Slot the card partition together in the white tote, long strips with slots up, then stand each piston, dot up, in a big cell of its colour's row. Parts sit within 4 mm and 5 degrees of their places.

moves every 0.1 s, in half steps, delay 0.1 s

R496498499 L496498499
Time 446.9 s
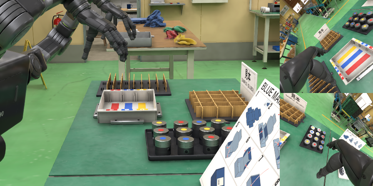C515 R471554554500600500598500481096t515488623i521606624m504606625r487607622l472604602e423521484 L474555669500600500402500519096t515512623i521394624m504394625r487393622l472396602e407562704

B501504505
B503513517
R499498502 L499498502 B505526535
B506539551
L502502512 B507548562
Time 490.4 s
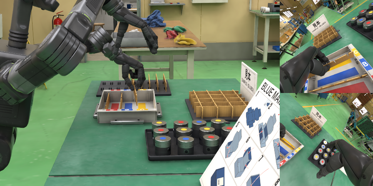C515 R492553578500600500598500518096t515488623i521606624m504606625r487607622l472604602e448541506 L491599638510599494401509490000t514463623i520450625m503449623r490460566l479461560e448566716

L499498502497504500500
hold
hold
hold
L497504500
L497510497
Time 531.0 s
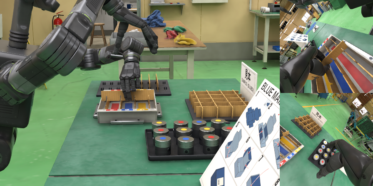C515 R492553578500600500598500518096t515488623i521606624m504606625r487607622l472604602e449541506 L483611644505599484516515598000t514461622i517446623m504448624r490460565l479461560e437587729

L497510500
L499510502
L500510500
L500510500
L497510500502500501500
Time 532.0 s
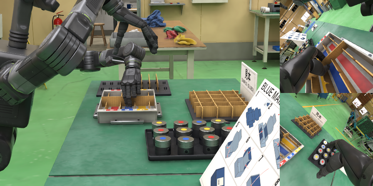C515 R492553578500600500598500518096t515488623i521606624m504606625r487607622l472604602e449541506 L484616644503599485516514598000t514461622i517446623m504448624r490460565l479461560e437590728

L497508500
L497508500
hold
hold
hold
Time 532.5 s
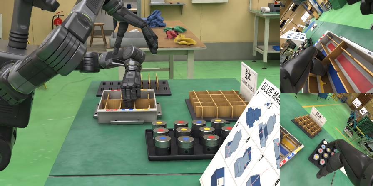C515 R492553578500600500598500518096t515488623i521606624m504606625r487607622l472604602e449541506 L484619644503599485516514598000t514461622i517446623m504448624r490460565l479461560e437591728

hold
Lt501492497
Lt500497499i500502499m500502499
Lt500501500i500499500m500499500
Lt500501500
L499496502t500501500i500499500m500499500
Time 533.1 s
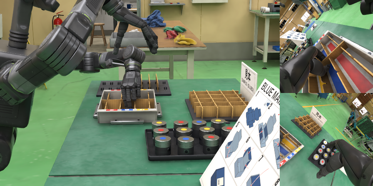C515 R492553578500600500598500518096t515488623i521606624m504606625r487607622l472604602e449541506 L484619644503599485516514598001t514462622i517445623m504447624r490460565l479461560e437591728

L499490502
L500474500t500501500i501499500m500497500
L498460499i501501500
L497450500m500498500
L496446502t500501501i501500501m500497501e506472500
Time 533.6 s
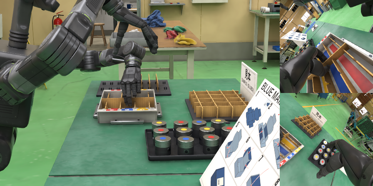C515 R492553578500600500598500518096t515488623i521606624m504606625r487607622l472604602e449541506 L484614644503599485516514598004t514463622i518445623m504444624r490460565l479461560e438589728

L500438506500498500500m500498500e504466501
L502436515499492502500e499466504
L511442539500480503500t501501501i502497501m501497500e485470517
L517454560500468503500t501502501i503496501e471476530
L523470574503462503500t501503501i503496501m502497501e463482536
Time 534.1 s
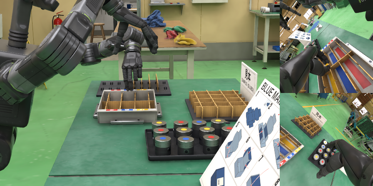C515 R492553578500600500598500518096t515488623i521606624m504606625r487607622l472604602e448541506 L485600649503599485506514599007t514465624i520443625m505441625r490460565l479461560e437582729

L523482576502460504500i503497500e460486537
L523490576502460504500
L523496574503460503500
L523498574503460503500i501499501
L523498574503460503500
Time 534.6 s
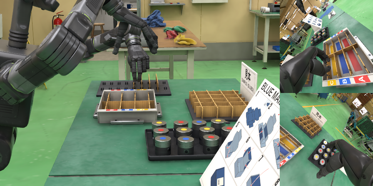C515 R492553578500600500598500518096t515488623i521606624m504606625r487607622l472604602e448541506 L492597668505599489472512595013t515467624i523439625m506439625r490460565l479461560e427578738

L525498575502460504500
L525498575503460503500
L523498574503460503500
L523498574503460503500e474486514
L523498574502462504500
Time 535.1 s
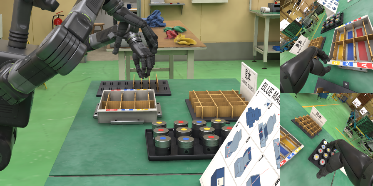C515 R492553578500600500598500518096t515488623i521606624m504606625r487607622l472604602e448541506 L498597687505600492441509580013t515467624i524439626m506439625r490460565l479461560e419577743

L523498574503462503500
L523498574503460503500
L525498572503460503500
L523498574502460504500
L523498574505460504500
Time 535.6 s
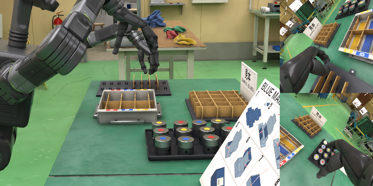C515 R492553578500600500598500518096t515488623i521606624m504606625r487607622l472604602e448541506 L505597705504600495417506555013t515467624i524439626m506439625r490460565l479461560e415575746

L525498575505460504500
L525500572503460503500
L525504572503460503500e504488498
L523508571503460503500
L521514564503466503500
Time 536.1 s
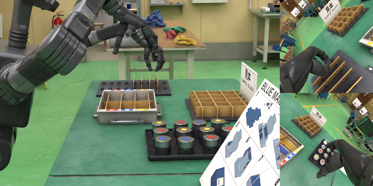C515 R492553578500600500598500518096t515488623i521606624m504606625r487607622l472604602e448541506 L511598724501600498403502523013t515467624i524439626m506439625r490460565l479461560e414573746

L518522553503472503500
L511530536502480501500
L506530521502488501500
L501518508
L500504500501498498500
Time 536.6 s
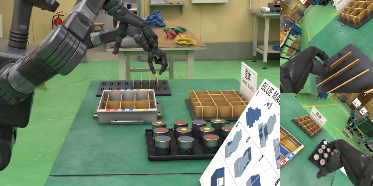C515 R492553578500600500598500518096t515488623i521606624m504606625r487607622l472604602e448541506 L515605735499600499400499505013t515467624i524439626m506439625r490460565l479461560e416574745

hold
hold
L497498500
L497504500
L498514499
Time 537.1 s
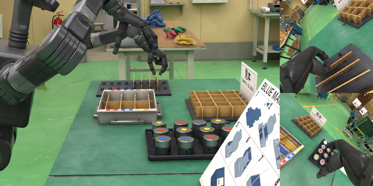C515 R492553578500600500598500518096t515488623i521606624m504606625r487607622l472604602e448541506 L515605735500600500400500504013t515467624i524439626m506439625r490460565l479461560e415574745

L497522497
L498528499
L498526499
L498520499
L498510499500500500500
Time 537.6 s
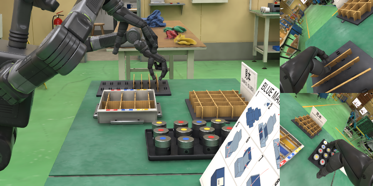C515 R492553578500600500598500518096t515488623i521606624m504606625r487607622l472604602e448541506 L515612735500600500400500504013t515467624i524439626m506439625r490460565l479461560e414577746

hold
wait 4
L498496496
hold
hold
hold
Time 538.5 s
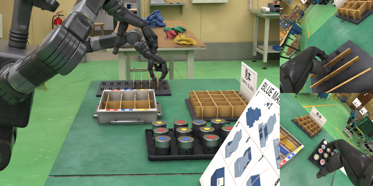C515 R492553578500600500598500518096t515488623i521606624m504606625r487607622l472604602e448541506 L515612734500600500400500504013t515467624i524439626m506439625r490460565l479461560e414577746

Lt501492499i497509498m498509498
hold
Li498508499
hold
Lt500494500i499505499m500503499
Lt500491499i499507498m500504499
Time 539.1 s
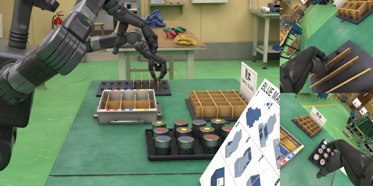C515 R492553578500600500598500518096t515488623i521606624m504606625r487607622l472604602e448541506 L515612734500600500400500504000t516462624i521446625m504447624r490460565l479461560e414577746

Lt500489498i499508497m500505498
Lt501487496i499509496
Lt501485494i500507496m500505497
Lt501485493i500506497
hold
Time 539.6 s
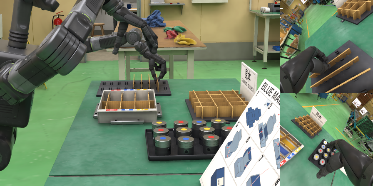C515 R492553578500600500598500518096t515488623i521606624m504606625r487607622l472604602e449541506 L515612734500600500400500504000t515460625i521447625m504447624r490460565l479461560e415577746

hold
Lt499498499i500502499m501501499
L498488499t499497499i500504499
L498474499t499495499i500505499
L498452499t500492498i499507498m501502499
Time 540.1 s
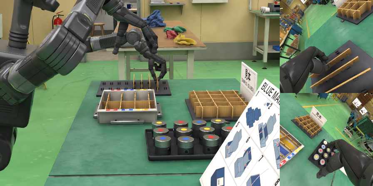C515 R492553578500600500598500518096t515488623i521606624m504606625r487607622l472604602e448541506 L515610734500600500400500504000t515462624i521447625m505447624r490460565l479461560e415577746

L498432499t500489497i499507497m500503499e510468495
L493424478500508500500t500487497i499508497m500504499e511468494
L483432440502522501500e508476494
L475454407503534500500e510488495
L473472394501540498500e505496497
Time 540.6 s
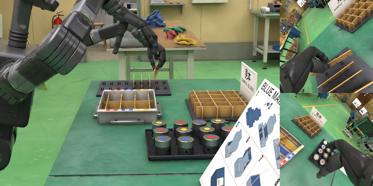C515 R492553578500600500598500518096t515488623i521606624m504606625r487607622l472604602e448541506 L512595725500600500401500517000t514461625i521447625m505447625r490460565l479461560e416571745

L470488391501542498500e508502497
L470494391500542500500e510502495
L469498390500542500500
L470496391500542500500
L470498391500542500500
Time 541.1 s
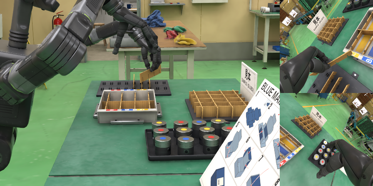C515 R492553578500600500598500518096t515488623i521606624m504606625r487607622l472604602e449541506 L506594700501600501412500547000t514460625i521447625m505447625r490460565l479461560e418571744

L470498391500542500500
L470498391498542499500
L472498393498540499500e538498475
L472498393501540498500e542496470
L469498393501540498500e547498464
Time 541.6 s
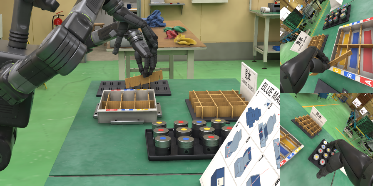C515 R492553578500600500598500518096t515488623i521606624m504606625r487607622l472604602e449541506 L498594671503600501437500578000t514460625i521447625m505447625r490460565l479461560e428572738

L469498393500542500500e548500460
L469498393500542500500
L469498393501542498500
L469498393500540497500
L470498391498542499500
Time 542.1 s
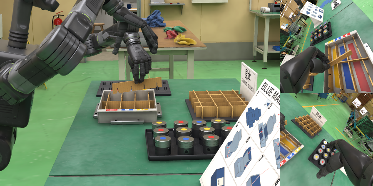C515 R492553578500600500598500518096t515488623i521606624m504606625r487607622l472604602e448541506 L491594644504600502469500595000t514460625i521447625m505447625r490460565l479461560e441572726

L472500393500542500500e553498430
L472502401500538500500e548496430
L474504414501532498500e538498438
L480508435498526499500e529506448
L486512453498520499500
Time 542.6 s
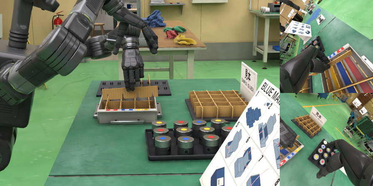C515 R492553578500600500598500518096t515488623i521606624m504606625r487607622l472604602e448541506 L485595620505600501500499600000t514460625i521447625m505447625r490460565l479461560e452571709

L491512474498512499500
hold
hold
hold
hold
hold
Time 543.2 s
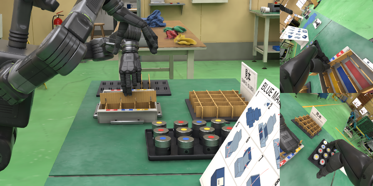C515 R492553578500600500598500518096t515488623i521606624m504606625r487607622l472604602e448541506 L484597617505600500505500600000t514460625i521447625m505447625r490460565l479461560e453572707

L497498503
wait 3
L496500502502496501500
L496502502503494500500
L496504502504492498500
L496504502504492498500
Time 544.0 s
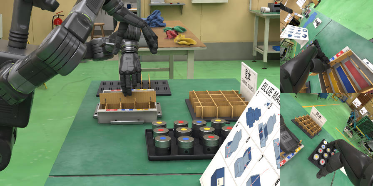C515 R492553578500600500598500518096t515488623i521606624m504606625r487607622l472604602e448541506 L484598617505600501502499600000t514460625i521447625m505447625r490460565l479461560e453572707

L494504500503492500500
L494504500503494500500
L496508502
L496512502500498500500
L496512502
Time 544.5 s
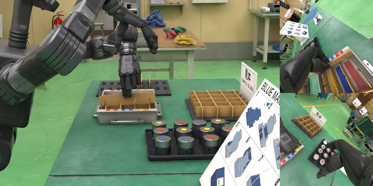C515 R492553578500600500598500518096t515488623i521606624m504606625r487607622l472604602e448541506 L483599617505600504497496600000t514460625i521447625m505447625r490460565l479461560e453571707

L496508502
L496504502500500500500
L496504502500500503500
L496506502
L499506502500500503500
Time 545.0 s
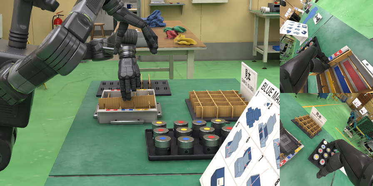C515 R492553578500600500598500518096t515488623i521606624m504606625r487607622l472604602e448541506 L483602617504600504497496600000t514460625i521447625m505447625r490460565l479461560e453573708

L499508502499500504500
L499508502500500506500
L499514502
L500516500499500502500
L500520503489500501500
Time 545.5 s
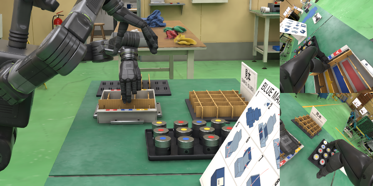C515 R492553578500600500598500518096t515488623i521606624m504606625r487607622l472604602e448541506 L483605617501600504497496600000t514460625i521447625m505447625r490460565l479461560e453576707

L499518507479500500500
L499518510472500499500
L498514509469500499500
L499514507467500501500e472552534
L498512506467500501500
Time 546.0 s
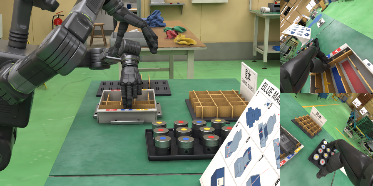C515 R492553578500600500598500518096t515488623i521606624m504606625r487607622l472604602e448541506 L483610617501599487497513599000t514461625i521447625m505446625r490460565l479461560e449585713

L499510507469500499500
L498508506472500499500t499497498i500501499m499502499
L498510506474500499500t500496495i501499499m499503497
L498510506479500500500t499499496i501498500
L497508503486500501500t500495494i501501498m500506495
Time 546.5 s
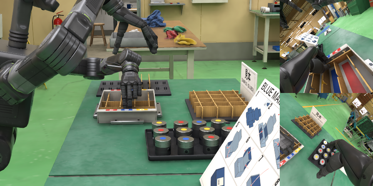C515 R492553578500600500598500518096t515488623i521606624m504606625r487607622l472604602e448541506 L483612618501592460497540592000t514460623i521446625m503446624r490460565l479461560e441600720

Lt501494496i500504498m501508496
Lt502491499m502509497
L499500502
hold
Lt500496498i499501500m500501499
